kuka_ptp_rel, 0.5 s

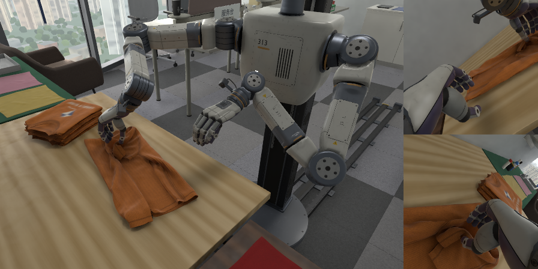R joints 84 58 -98 109 49 -95 115, 540 -359 853, 1 -1 -100, 47 -88 2, 31, tips 15 24 124, 21 70 125, 4 70 125, -12 71 122, -28 73 110. L joints 40 9 -74 131 -14 -104 60, 414 -71 907, 41 -11 -91, -88 23 -42, 44, tips 14 -17 124, 21 -76 125, 4 -76 125, -13 -77 122, -28 -78 109. Torso joints 631. Base. Camera 978 353 1387, -66 -51 -55, -61 79 0

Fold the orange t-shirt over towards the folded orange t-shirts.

R: PTP_REL {A1 2.36, A2 3.51, A3 1.36, A4 3.96, A5 -0.32, A6 3.28, A7 -9.61}
R: GRIP(36.9)
R: SET_thumb({thumb_x 0.1, thumb_y -1.4, thumb_z 0.0})
R: SET_index({index_x 0.0, index_y 2.5, index_z 0.0})
R: SET_middle({middle_x 0.0, middle_y 2.1, middle_z 0.0})
R: SET_ring({ring_x 0.0, ring_y 2.6, ring_z 0.1})
R: SET_little({little_x 0.0, little_y 2.7, little_z 0.0})
L: GRIP(43.9)
